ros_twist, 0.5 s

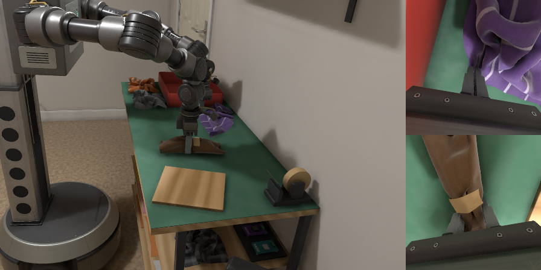R 557 -327 22, 0 0 -100, -1 -100 0, 33. L 645 22 14, 0 1 -100, 36 -93 -1, 2. Base. Camera 421 -1403 608, 15 88 -44, 99 -13 8

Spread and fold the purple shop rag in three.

right_twist: {linear: {x: 0.002, y: -0.011, z: -0.014}, angular: {x: 0.00, y: 0.00, z: 0.17}}
right_gripper: {position: 0.031}
left_twist: {linear: {x: 0.000, y: 0.000, z: 0.000}, angular: {x: 0.00, y: 0.00, z: 0.00}}
left_gripper: {position: 0.000}
cmd_vel: {linear: {x: 0.000, y: 0.000}, angular: {z: 0.000}}
